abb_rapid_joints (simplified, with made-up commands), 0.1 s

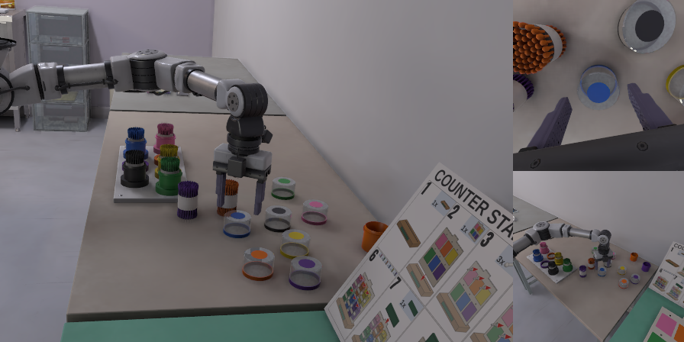R joints -2 98 91 77 82 91 54, 719 -366 64, 0 0 -100, 77 -64 0, 72. Torso joints 545. Base. Camera 327 -1337 544, 37 86 -36, 93 -37 8
MoveAbsJ [-1.6,98.1,90.7,77.3,81.8,90.9,54.2], v10, fine, tool0;
g_MoveTo 71.7;
Set_torso [545.5];
Set_base [0.0,0.0,0.0];

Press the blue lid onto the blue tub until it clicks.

MoveAbsJ [-1.7,96.0,92.5,78.0,83.4,88.7,53.9], v150, fine, tool0;
Set_base [-0.1,0.0,0.0];
